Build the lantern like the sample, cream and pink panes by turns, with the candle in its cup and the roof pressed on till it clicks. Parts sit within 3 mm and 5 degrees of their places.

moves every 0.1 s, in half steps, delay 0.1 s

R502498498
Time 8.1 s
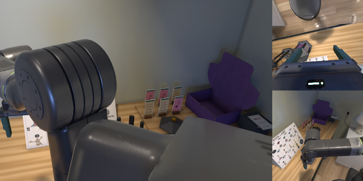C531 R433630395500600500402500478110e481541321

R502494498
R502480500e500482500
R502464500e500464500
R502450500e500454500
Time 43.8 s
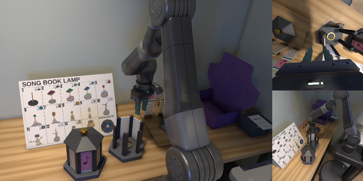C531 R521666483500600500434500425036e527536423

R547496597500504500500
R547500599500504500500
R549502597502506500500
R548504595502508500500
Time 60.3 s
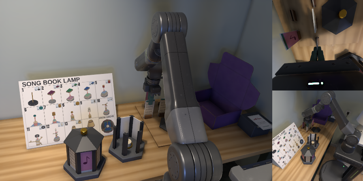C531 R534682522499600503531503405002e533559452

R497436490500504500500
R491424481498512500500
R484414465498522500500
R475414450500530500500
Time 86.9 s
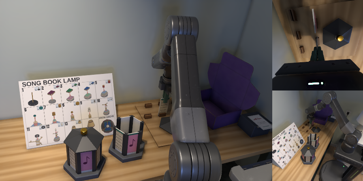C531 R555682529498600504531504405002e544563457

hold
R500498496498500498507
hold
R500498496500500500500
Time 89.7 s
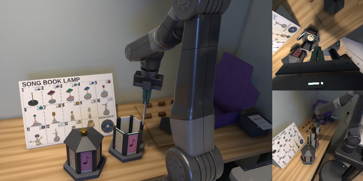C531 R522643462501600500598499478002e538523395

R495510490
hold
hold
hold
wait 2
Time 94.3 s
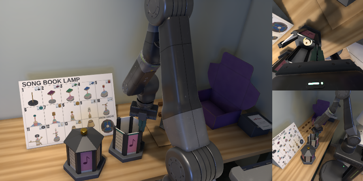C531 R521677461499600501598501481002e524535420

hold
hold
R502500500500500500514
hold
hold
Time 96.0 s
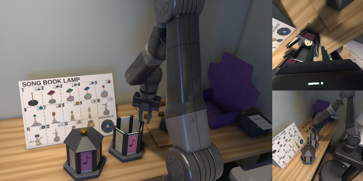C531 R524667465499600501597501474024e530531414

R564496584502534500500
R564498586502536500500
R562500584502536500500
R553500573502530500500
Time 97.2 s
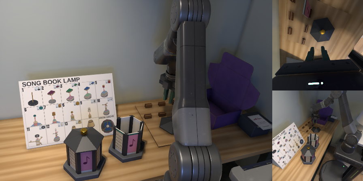C531 R556666508499600502565502424024e545544440

R564504586502538500500
R559508580502534500500
R551512571502530500500
R538516552502522500500
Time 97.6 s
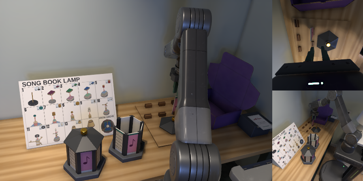C531 R569667527499600502542502409024e552555451

R522518531502514500500
R509514513502506500500
hold
R500500498
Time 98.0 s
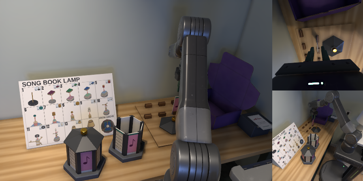C531 R575671535499600503531503405024e555563457

hold
hold
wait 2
R496496496
hold
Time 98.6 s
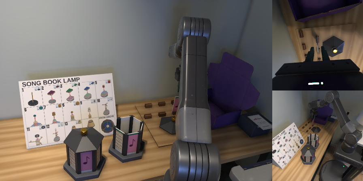C531 R575671535499600503531503405024e555563457

hold
hold
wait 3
R500512498500500500497
R502526498
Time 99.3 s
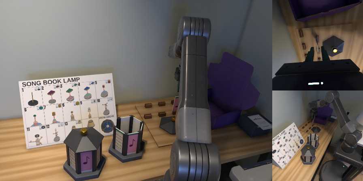C531 R575671535499600503532503405024e555563457

R500538498
R500540498
R498534500502500502497
R498524498
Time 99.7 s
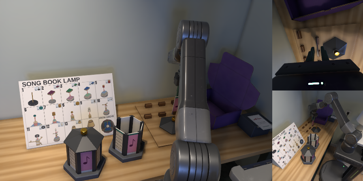C531 R575679535499600503532503405018e555566460

R500512498500500500497
hold
hold
R498498496500500500497
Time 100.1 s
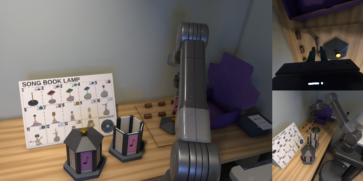C531 R575682535499600503532503405015e555568461

hold
R498498498502500500497
hold
R500498498500500500497
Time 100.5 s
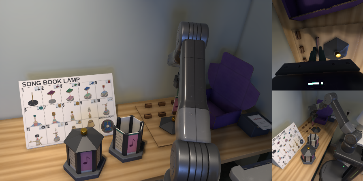C531 R575682535499600504532504405008e555568461

hold
hold
hold
R500478496
R500458496
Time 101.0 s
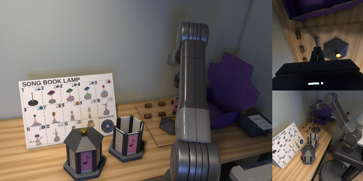C531 R575682535498600503532504405002e555568461

R498444494500504500500
R496440494500508500500
R491428493500518500500
R487418487498528500500
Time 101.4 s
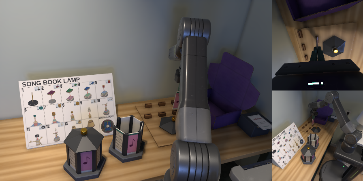C531 R575672535498600503529504404002e555563457

R483414483498534500500
R481418481500536500500
R472424476500538500500
R466430470498538500500
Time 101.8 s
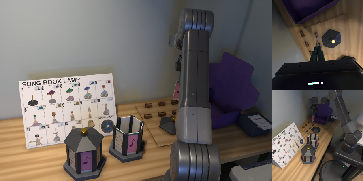C531 R572655532499600503506503400002e553554450

R455438461498538500500
R449442455498536502500
R442446448498536502500
R436450444500538500500
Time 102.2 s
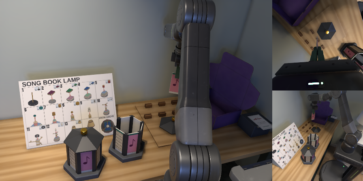C531 R563641525499600502478502402002e549544440

R432454440500538500500
R430456439498538500500
R425460435498538502500
R423462433498538502500
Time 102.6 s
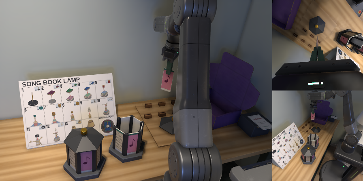C531 R549631513500600502452502412002e543535427

R423464431498538500500
R421466431498538500500
R421470431498538500500
R425472433500538502500
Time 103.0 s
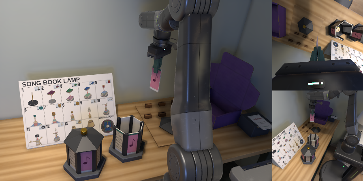C531 R532624499500600501429501429002e539529413

R428478437500538502500
R430482439498538500500
R434490440498538500500
R438496444498536502500
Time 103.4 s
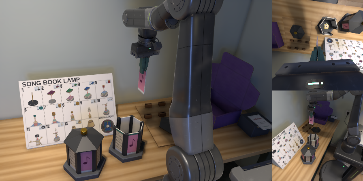C531 R516619485500600501412501452002e536525402

R442506448498536502500
R447514453500538500500
R455528459500538500500
R464540466500536502500
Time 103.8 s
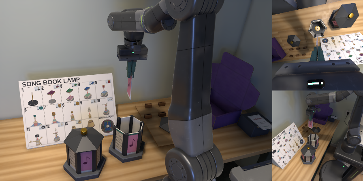C531 R504620475500600501403501478002e535524396

R472556474498536502500
R474566478498534500500
R479570479500532500500
R481568481500528500500
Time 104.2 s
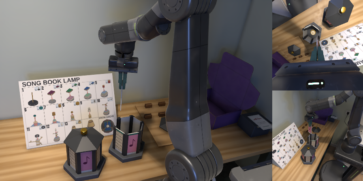C531 R497632469500600500400500504002e530525397

R489554487500520502500
R493538492500510502500
R500518496
R502506498500502500500
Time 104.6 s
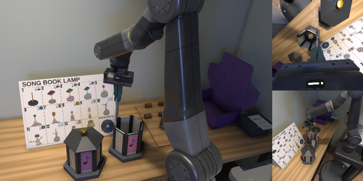C531 R493643466500600500402500519002e526527401

hold
hold
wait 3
R504500500
hold
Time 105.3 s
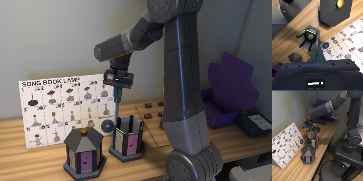C531 R493644466500600500402500520002e525527402

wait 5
R502500498
R502504498500498500500
R500508500
R500508500
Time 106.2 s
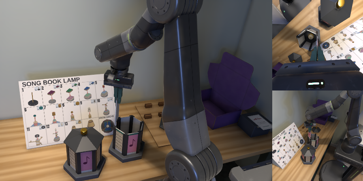C531 R494645466500600500402500520002e525527402

R502508500
R502508498
R502508498
R500508498
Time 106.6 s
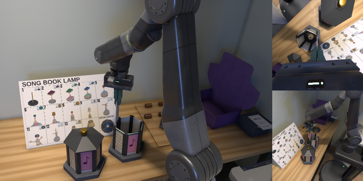C531 R494647466500600500402500519002e524528403

R502508500
R502508500
R502506498
hold
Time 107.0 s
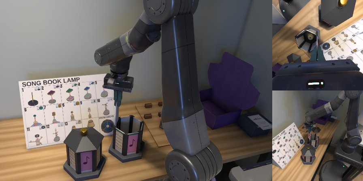C531 R494649466500600500402500519002e523528404

hold
hold
R502516500
R500532500502498500500
R500544498
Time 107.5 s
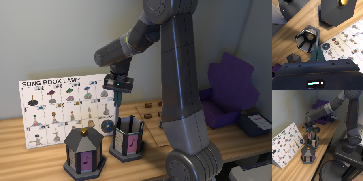C531 R494651466500600500402500519002e523529405

R502548498
R502556498
R502564498
R502566498
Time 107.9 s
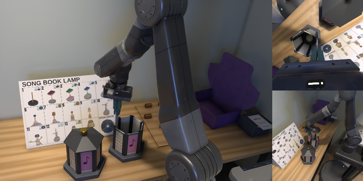C531 R494661466500600501402500518002e518533411

R502560500
R502546500
R502532498
R502522498
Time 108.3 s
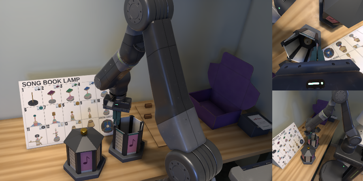C531 R494674466500600501402500518002e512538418

R502516498
hold
R502502498
hold
